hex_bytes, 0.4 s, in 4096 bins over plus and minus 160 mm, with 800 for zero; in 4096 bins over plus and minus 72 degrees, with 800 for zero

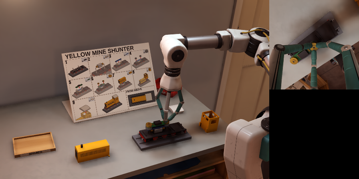R 171 781 1185, 0 100 0, 72 0 -69, 12, tips 0 -12 198, 11 6 198, -12 6 198. Camera 878, 3 48 88, 100 -5 0

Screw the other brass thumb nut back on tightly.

8097FD8027FD800D46FFF800800800800800800800800800
